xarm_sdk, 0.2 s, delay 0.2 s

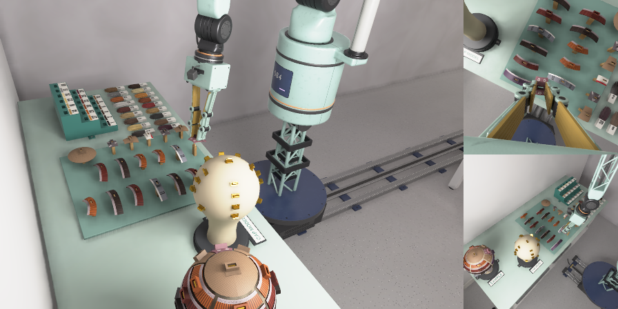R 596 166 143, 18 11 -98, 32 -95 -5, 22. Camera 1040 1067 788, -44 -68 -59, -87 49 8
arm.set_servo_cartesian([595.8, 166.4, 142.9, -177.0, -11.7, 17.9])
arm.set_gripper_position(104)

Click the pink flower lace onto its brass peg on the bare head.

arm.set_servo_cartesian([611.9, 227.7, 184.9, -173.4, -22.2, 30.9])
arm.set_gripper_position(0)
